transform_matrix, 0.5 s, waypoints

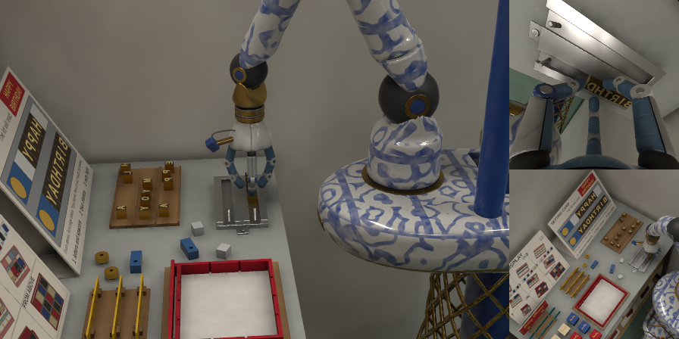R 352 -94 47, 0 1 -100, -2 -100 -1, 31, tips 0 -23 146, 20 12 146, -20 12 147. Base. Camera 454 1406 851, -6 -89 -46, -100 8 -2
matrix: 1.000 -0.021 -0.002 0.352 -0.021 -1.000 0.006 -0.094 -0.002 -0.006 -1.000 0.047; gripper: 0.031; thumb: 0.000 -0.023 0.146; index: 0.020 0.012 0.146; middle: -0.020 0.012 0.147
base: 0.000 0.000 0.000

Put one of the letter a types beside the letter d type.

matrix: 1.000 -0.022 -0.003 0.420 -0.022 -1.000 0.006 -0.078 -0.004 -0.006 -1.000 0.069; gripper: 0.017; thumb: 0.000 -0.019 0.146; index: 0.015 0.008 0.145; middle: -0.014 0.008 0.145
